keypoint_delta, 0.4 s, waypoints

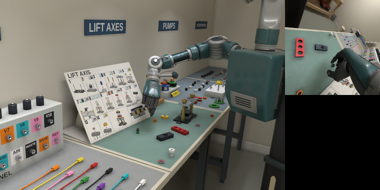R 61 420 1212, -14 99 -2, 5 -1 -100, 14, tips 15 26 124, 15 67 125, 6 44 74, -10 41 66, -21 39 60. Base. Camera 504, 1 27 96, 100 -5 0

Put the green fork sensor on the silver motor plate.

R452523446495498506493498497t501499500i500501500m500500500r500500500l500501500 B500500500
